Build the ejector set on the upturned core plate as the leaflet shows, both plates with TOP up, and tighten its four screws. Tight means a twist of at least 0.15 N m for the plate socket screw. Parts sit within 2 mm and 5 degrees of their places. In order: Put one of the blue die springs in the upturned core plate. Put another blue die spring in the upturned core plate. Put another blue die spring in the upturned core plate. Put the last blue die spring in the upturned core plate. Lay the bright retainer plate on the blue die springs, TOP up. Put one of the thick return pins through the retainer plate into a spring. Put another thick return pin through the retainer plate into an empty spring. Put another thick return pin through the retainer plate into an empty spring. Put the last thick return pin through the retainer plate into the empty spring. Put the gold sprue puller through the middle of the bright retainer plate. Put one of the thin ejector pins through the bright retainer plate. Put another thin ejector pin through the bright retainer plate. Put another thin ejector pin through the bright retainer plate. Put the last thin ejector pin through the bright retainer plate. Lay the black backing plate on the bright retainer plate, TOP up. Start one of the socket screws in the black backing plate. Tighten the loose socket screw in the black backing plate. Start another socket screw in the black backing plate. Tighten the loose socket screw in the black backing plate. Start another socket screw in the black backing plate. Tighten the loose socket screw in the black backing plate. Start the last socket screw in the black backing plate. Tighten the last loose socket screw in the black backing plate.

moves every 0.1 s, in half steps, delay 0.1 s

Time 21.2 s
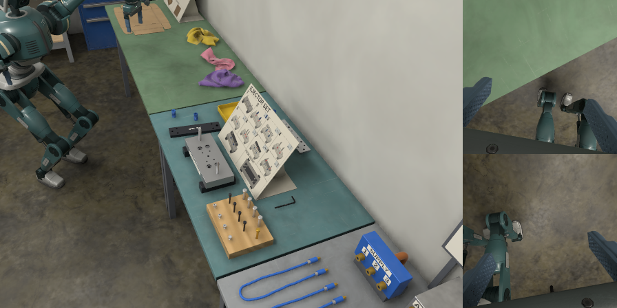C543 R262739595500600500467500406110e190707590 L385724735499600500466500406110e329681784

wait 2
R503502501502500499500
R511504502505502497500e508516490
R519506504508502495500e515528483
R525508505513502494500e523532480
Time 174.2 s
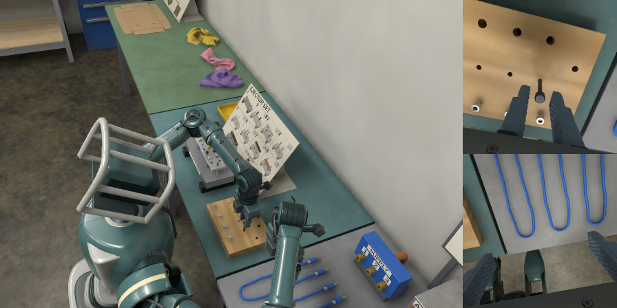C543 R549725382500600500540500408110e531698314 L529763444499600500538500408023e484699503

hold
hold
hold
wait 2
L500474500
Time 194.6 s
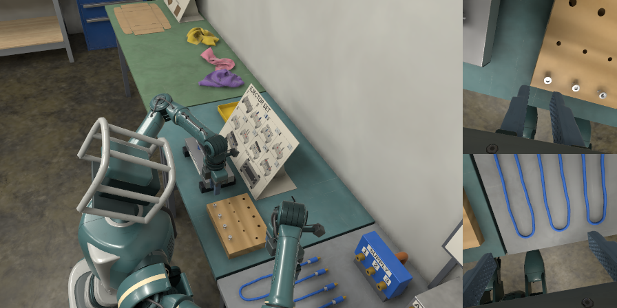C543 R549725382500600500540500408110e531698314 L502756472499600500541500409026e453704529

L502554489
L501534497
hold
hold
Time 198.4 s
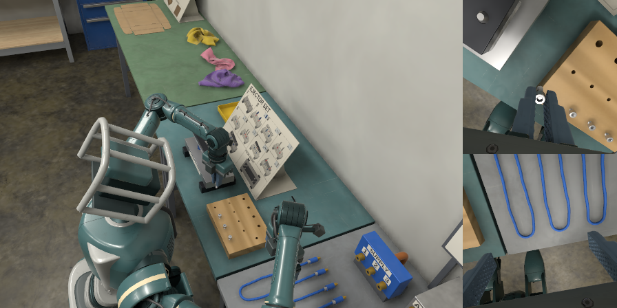C543 R549725382500600500540500408110e531698314 L504754483500600499575500433011e447705531

L502474537500464500500
L502474537501464502500e482488502
L504474536501466502500e484488501
L504474536500466500500e484490501
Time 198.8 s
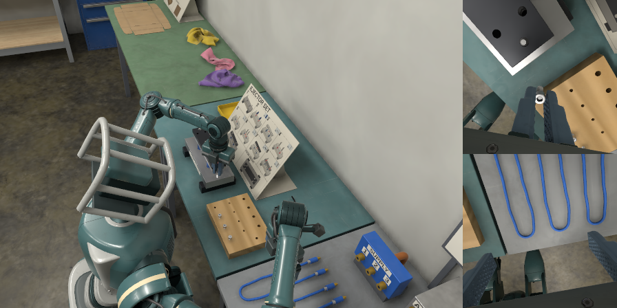C543 R549725382500600500540500408110e531698314 L504747492499600500591501459011e442703532

L502474537500466500500
L502474537502464499500
L502474537502464499500
L502474537500466500500
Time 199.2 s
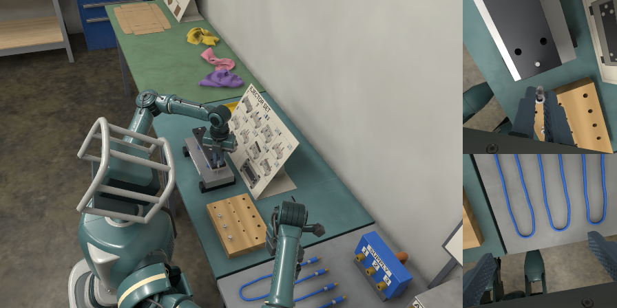C543 R549725382500600500540500408110e531698314 L505742500500600500599500485011e439702532

L502474537500466500500
L504476536500464500500
L503478534500464500500
L502488529501466502500
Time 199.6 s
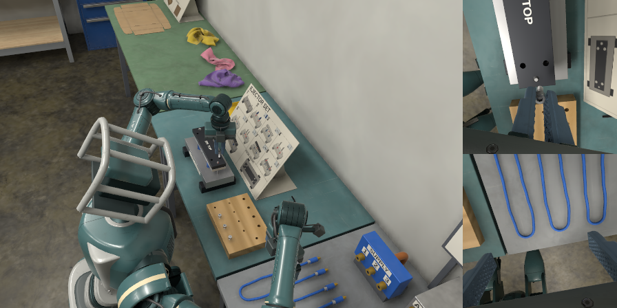C543 R549725382500600500540500408110e531698314 L506736507500600499599501511011e438701532

L502498525503468501500
L503520519502480499500
L500536514499488498500
L500528507500464500500e492504503
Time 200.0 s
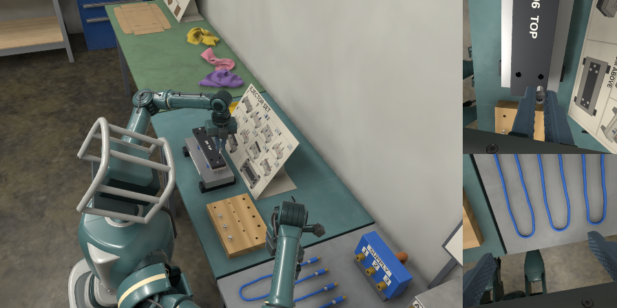C543 R549725382500600500540500408110e531698314 L506739512500600500596500527011e437702532

L501508502500432500500e496492498
L500498500500418500500e499494498
L500500500500422500500
L500502500500452500500
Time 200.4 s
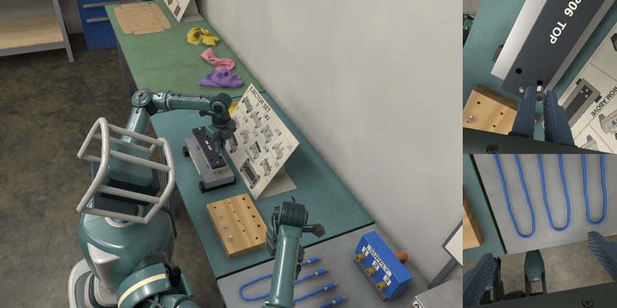C543 R549725382500600500540500408110e531698314 L506741512499600500572501569011e436702533

L500500500500482500500
hold
hold
L498510501
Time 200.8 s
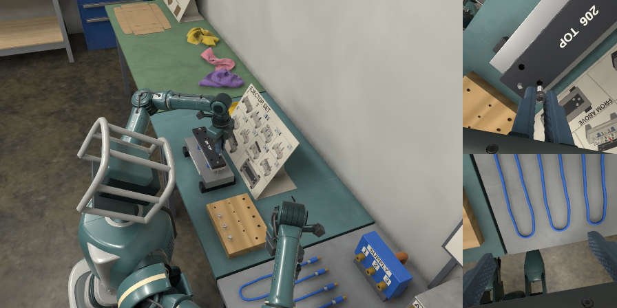C543 R549725382500600500540500408110e531698314 L506741512499600500561501579011e436702533

L498520501
L498520501
L498514501
L500510500
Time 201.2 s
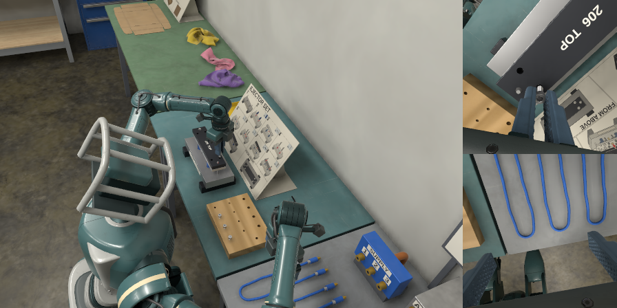C543 R549725382500600500540500408110e531698314 L505744512500600500561500579011e435703533

L500510500
hold
L500502500
hold
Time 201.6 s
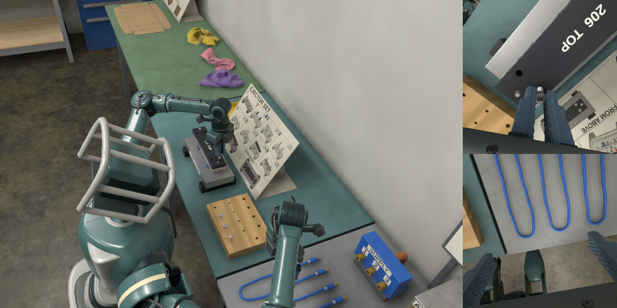C543 R549725382500600500540500408110e531698314 L505746512500600500561501579011e435704533

hold
L500510500
L500516500
L500516500
L500512500
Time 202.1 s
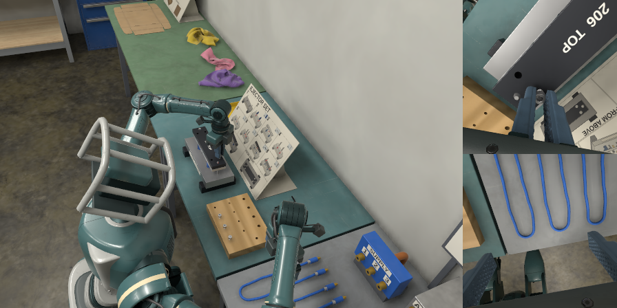C543 R549725382500600500540500408110e531698314 L505748512500600500561500579011e435705534

Le497496499
hold
hold
L498504501500544500500
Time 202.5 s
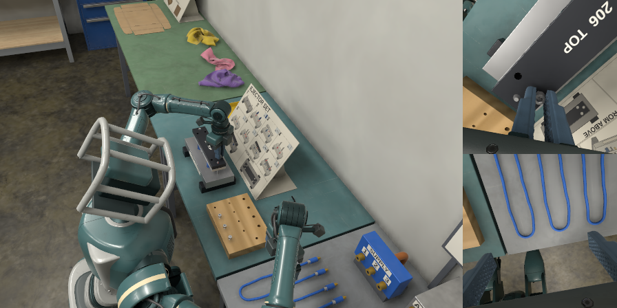C543 R549725382500600500540500408110e531698314 L505749512500600499561501579011e434704534

L500504500500590500500
L500504500500608500500e503504501
L498504501500610500500
L498504501500610500500
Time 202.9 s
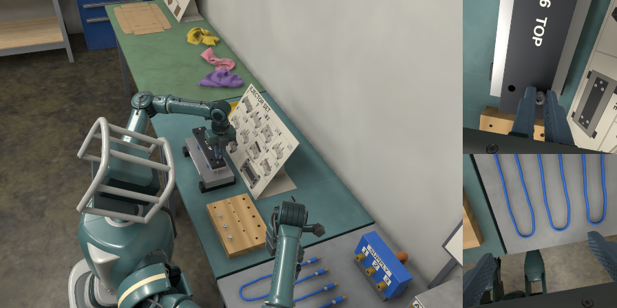C543 R549725382500600500540500408110e531698314 L506749512500600499598500518011e435705534

L497504499500610500500
L497504499501610502500e503504501
L497504499501610502500
L496502500500612500500
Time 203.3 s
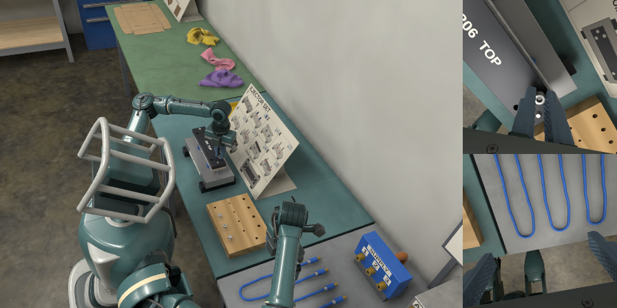C543 R549725382500600500540500408110e531698314 L506749512500600500586500449011e435707534

L496502500499610503500e498504501
L496502500501608502500
L496502500501608502500
L494502502501610502500
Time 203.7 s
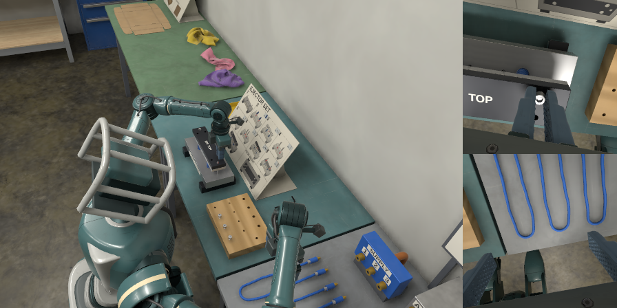C543 R549725382500600500540500408110e531698314 L506749512500600500522500402011e435708534

L495502503501610502500e500500500
L495502503501610502500
L495502503501610502500
L495502503501608502500
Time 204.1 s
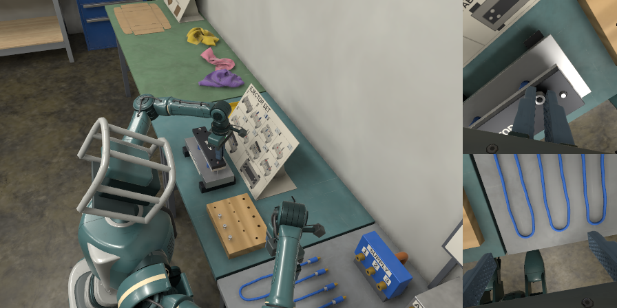C543 R549725382500600500540500408110e531698314 L506749512500600499443499418011e436709535

L496502505503610501500
L496502505503610501500e500500500
L496502505503610501500
L496502505503610501500
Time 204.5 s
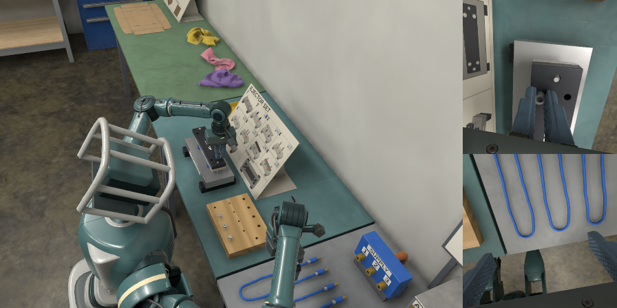C543 R549725382500600500540500408110e531698314 L506749512500600499401500485011e436710535

L496502505501608502500
L499502506501608502500e500500500
L499502506500608500500
L499502506500608500500
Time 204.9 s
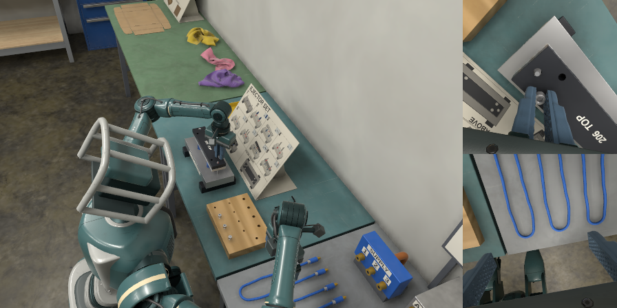C543 R549725382500600500540500408110e531698314 L506749512499600500422500562011e437711535

L499502506502610499500
L500502504502610499500
L500502504500602500500e500500500
L499502503500562500500
